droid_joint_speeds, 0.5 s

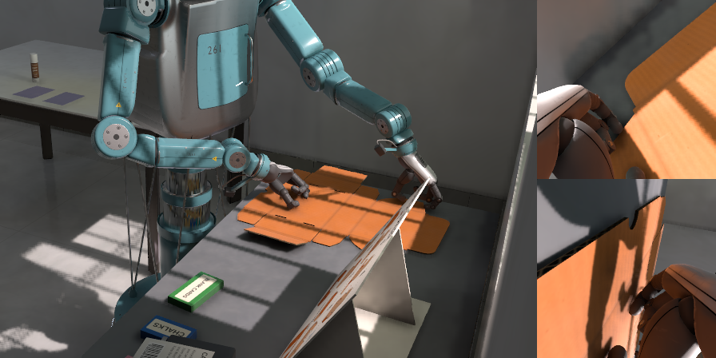R joints 16 29 -56 102 22 -23 -64, 419 -28 5, 80 13 -59, -18 98 -3, 25, tips 16 19 106, 16 74 107, 6 43 74. L joints 50 0 -28 44 2 -59 40, 631 143 4, -10 -7 -99, -96 -24 11, 28, tips 16 -19 106, 15 -80 109, 6 -44 75. Torso joints 342. Base. Camera 1202 -1305 763, -52 74 -42, 80 59 5

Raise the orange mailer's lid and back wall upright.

[0.00, 0.00, 0.00, 0.00, 0.00, 0.00, 0.00, 0.69, 0.000, 0.000, 0.000, 0.000, 0.000, 0.000, 0.000, 0.000, 0.000, -0.17, 0.13, 0.07, 0.60, 0.12, -0.32, -0.06, 0.85, 0.000, 0.000, 0.000, 0.000, 0.008, -0.002, 0.000, 0.000, 0.000, 0.000, 0.000, 0.000, 0.000]
